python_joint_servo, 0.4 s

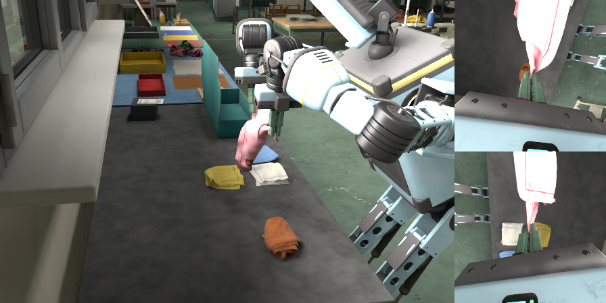R joints 132 25 -82 98 108 -88 -32, 474 -32 284, 2 24 -97, 95 29 9, 2. L joints 127 42 -74 104 107 -103 -25, 472 180 294, 0 -14 -99, -100 1 0, 3. Torso joints 400. Base. Camera 792 1245 710, -17 -90 -40, -98 18 2
right.servo_j([2.300, 0.435, -1.429, 1.708, 1.884, -1.538, -0.554])
right.gripper.move(0.002)
left.servo_j([2.223, 0.741, -1.286, 1.810, 1.868, -1.797, -0.430])
left.gripper.move(0.003)
torso.move(0.400)
base.move(0.000, 0.000, 0.000)

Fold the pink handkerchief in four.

right.servo_j([2.309, 0.449, -1.435, 1.709, 1.902, -1.540, -0.362])
right.gripper.move(0.006)
left.servo_j([2.225, 0.740, -1.285, 1.809, 1.869, -1.798, -0.430])
left.gripper.move(0.000)
